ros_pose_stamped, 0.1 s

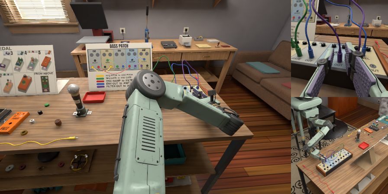R 810 -297 936, 97 21 -8, 21 -98 0, 23. Base. Head -4 36. Camera 244 -6 1336, 81 -6 -59, -7 -100 0
pose: {position: {x: 0.8095, y: -0.2966, z: 0.9362}, orientation: {x: -0.732, y: -0.079, z: -0.673, w: 0.073}}
gripper: {position: 0.0232}
base: {forward: 0.0000, left: 0.0000, turn_left: 0.000}
head: {pan: -0.070, tilt: 0.628}

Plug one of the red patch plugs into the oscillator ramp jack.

pose: {position: {x: 0.7848, y: -0.3059, z: 0.9432}, orientation: {x: -0.759, y: -0.071, z: -0.644, w: 0.063}}
base: {forward: 0.0002, left: -0.0001, turn_left: 0.000}
